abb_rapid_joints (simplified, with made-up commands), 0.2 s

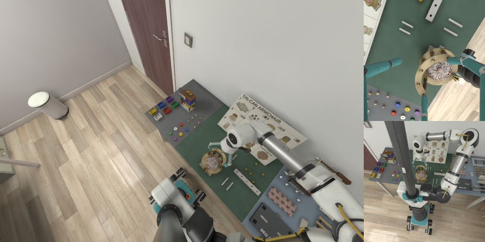R joints 140 21 -118 110 -54 70 76, 398 19 1002, 0 -1 -100, -100 7 0, 110, tips 0 -61 199, 54 31 199, -53 31 199. Torso joints 269. Base. Camera 112 42 1773, 30 33 -89, 74 -68 0
MoveAbsJ [139.5,20.9,-118.5,110.3,-53.7,70.3,76.1], v10, fine, tool0;
g_MoveTo 110.2;
Set_thumb [0.0,-61.4,199.2];
Set_index [53.8,30.7,198.6];
Set_middle [-52.8,30.7,199.1];
Set_torso [269.1];
Set_base [0.0,0.0,0.0];

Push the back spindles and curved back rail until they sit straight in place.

MoveAbsJ [139.3,21.7,-118.8,111.5,-54.7,69.3,76.5], v30, fine, tool0;
g_MoveTo 110.3;
Set_thumb [0.0,-61.8,199.2];
Set_index [52.5,30.4,199.1];
Set_middle [-53.6,30.6,199.2];
Set_base [0.0,-0.1,0.0];
